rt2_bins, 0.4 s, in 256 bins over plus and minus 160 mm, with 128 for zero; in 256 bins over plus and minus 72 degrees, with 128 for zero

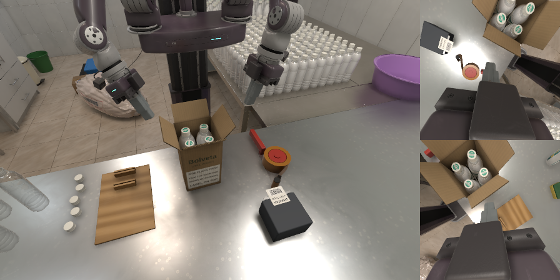R 448 -233 324, 27 37 -89, 90 -43 9, 0. L 486 72 338, 1 -27 -96, -96 -29 7, 0. Base. Camera 952 -189 690, -68 19 -71, 28 96 -1

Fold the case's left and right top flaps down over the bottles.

0 124 120 106 128 121 167 254 133 115 98 137 116 103 255 128 128 128
